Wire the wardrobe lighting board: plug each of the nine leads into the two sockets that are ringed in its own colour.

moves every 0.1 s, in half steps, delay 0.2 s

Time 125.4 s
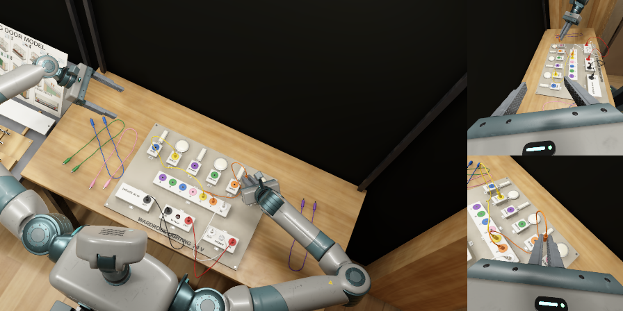C565 R550912417478574564594500534011e616842308 L435871467580559490487500401099e325822409

R485546495
hold
R499508497
hold
hold
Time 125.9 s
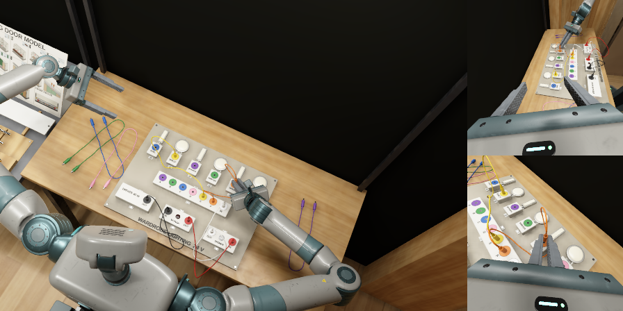C565 R543923418476571567594500534011e614855310 L435871467580559490487500401099e325822409

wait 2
R502504496505500502500
R502508495509500504500
R502514495509500504500e501518483
R502518495e500516491
R500520496e498512499
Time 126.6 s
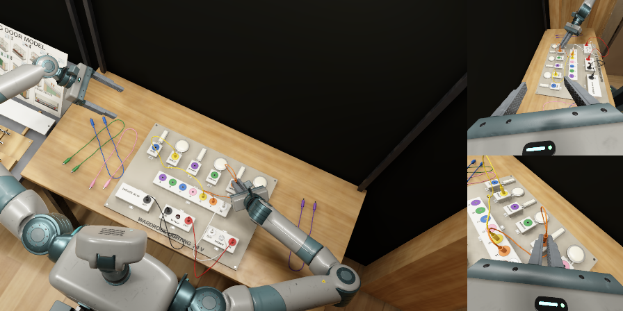C565 R543924417475569568594500534011e614856309 L435871467580559490487500401099e325822409

R502524496e497512503
R502526496
R502530495
R502524495498500499500
R502520495
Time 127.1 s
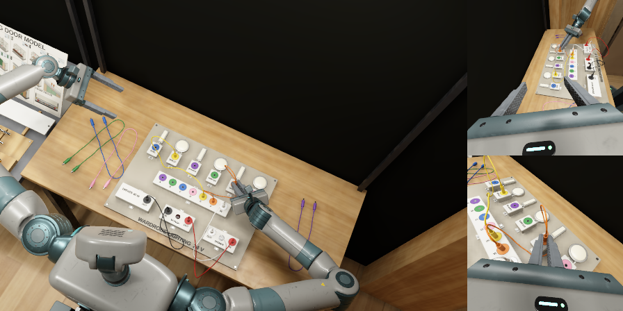C565 R543927417474566570594500535011e613859307 L435871467580559490487500401099e325822409

R502510495
R502498496
R502496496
hold
hold
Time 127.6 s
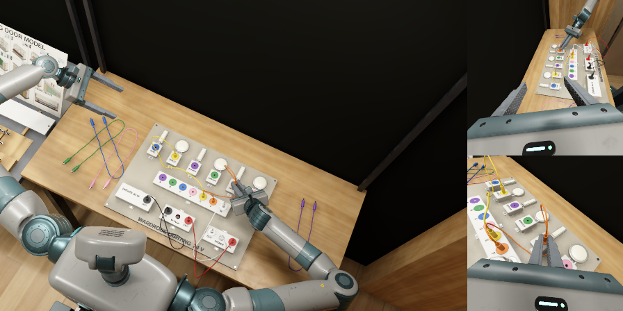C565 R543927417474566571594500535011e613859307 L435871467580559490487500401099e325822410

hold
R502496496500500500516
hold
hold
hold
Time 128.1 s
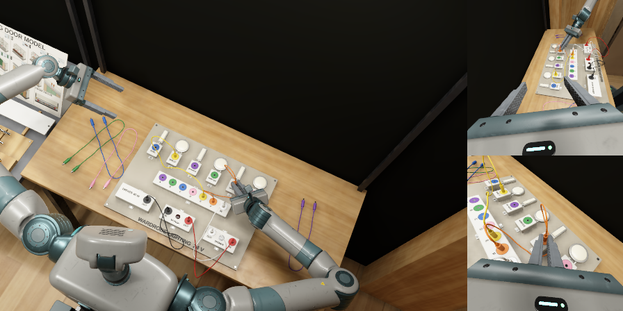C565 R543927417474567570594500535011e613859308 L435871467580559490487500401099e324822409

R502490490
R505478478
R515458461498496499500
R523434444495490498500
R528426442487480494500
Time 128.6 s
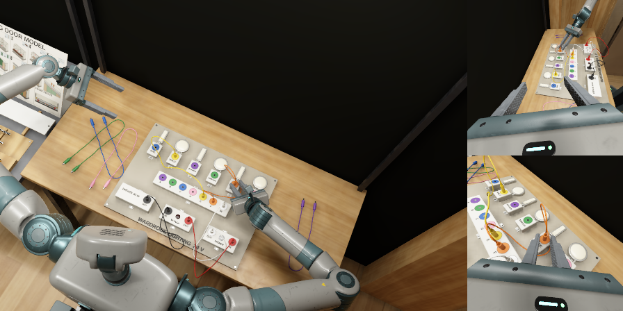C565 R544926416474567570594500535027e614858306 L435871467580559490487500401099e325822409

R527428453483468490500
R526438470477460488500
R529448480474456484510
R531458483471448481500
R537468481471442476500
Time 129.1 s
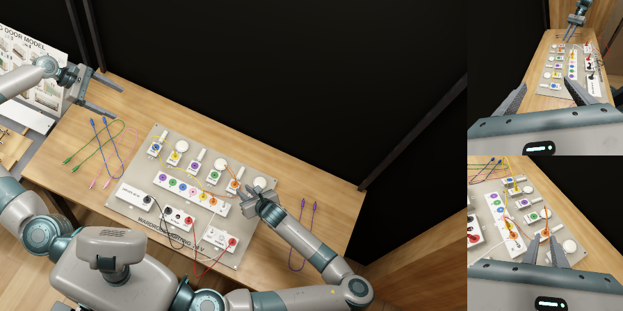C565 R549913407468574559588499548027e618840300 L435871467580559490487500401099e325822409

R544478480471434472500
R549486478471428467500e482456575
R555492479472426464500e478458580 Le503502503
R561496481477424459500e475462581
R565500481481426454500e474466574
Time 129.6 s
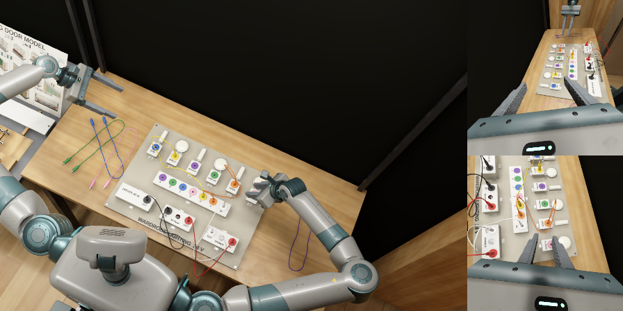C565 R557907403464589529561499579037e616826309 L435871467580559490487500401099e325822409

R568500484486426452500e476470564
R569500487493426453500e476466553
R572500490497426453500
R573500493502426451500
R571498497507426450500
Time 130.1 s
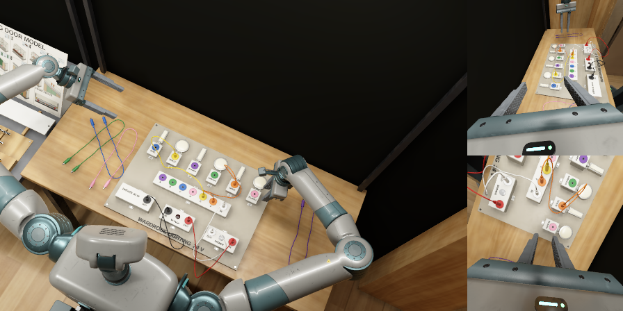C565 R570907400486599502512499599037e612819323 L435871467580559490487500401099e324822409

R570496500512426453500
R567496501516426455500
R566496503521428457500e516494455
R566496505527428459500
R565498507531426464500
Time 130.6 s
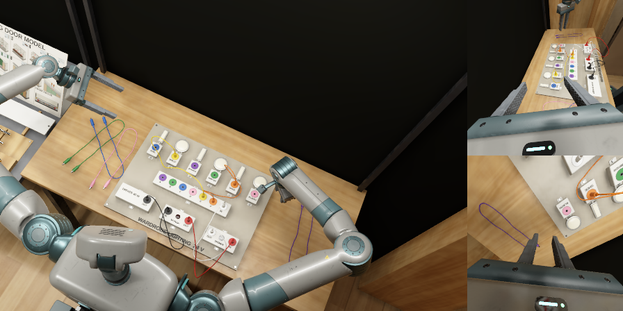C565 R585907400518598508459500591037e611815323 L435871467580559490487500401099e324823409

R564504509534426467500
R566520510537426471500
R566536510539428476500
R566564505538436480500e520586377
R564582504534444487500e512586400
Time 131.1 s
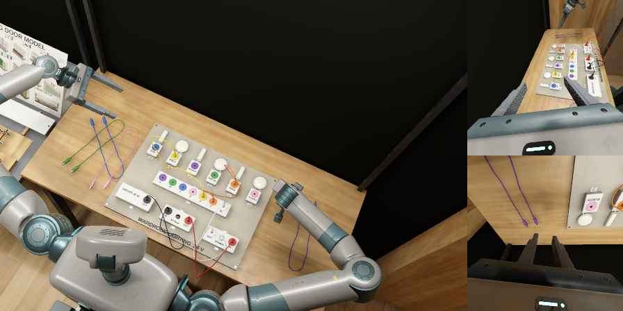C565 R598907402529586542419500558037e617819304 L435871467580559490487500401099e324823409

R553586499526460492500
R540570498518474495500
R521544496
hold
hold
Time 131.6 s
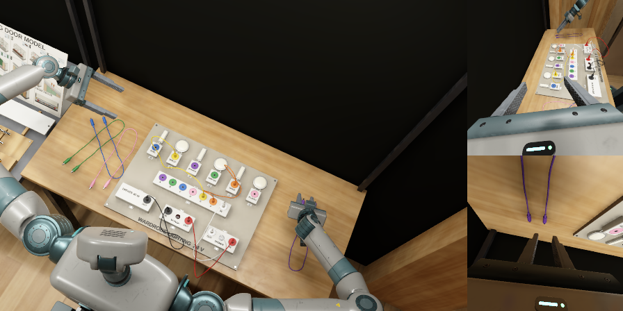C565 R610922403517572567403500525037e619833286 L435871467580559490487500401099e324823409

R501500498
hold
hold
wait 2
R498498499
hold
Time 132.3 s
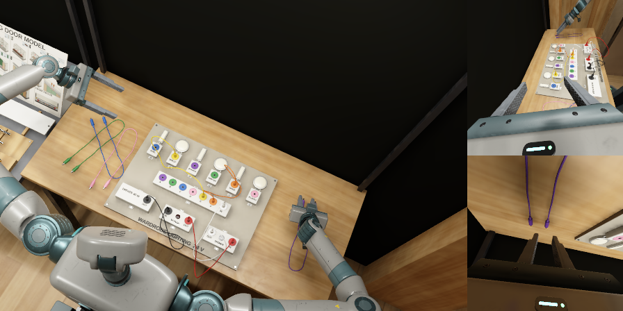C565 R611925403516571569403500523037e619835285 L435871467580559490487500401099e325823409

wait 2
R501518498500500500489
R499538497
R499554497
R499554497500498500500
R498544499
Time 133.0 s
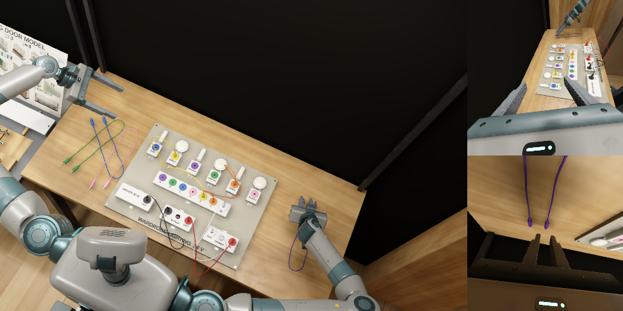C565 R611928403516571569403500523026e619837286 L435871467580559490487500401099e325823409

R499534497
hold
R501508498500500500474
hold
hold
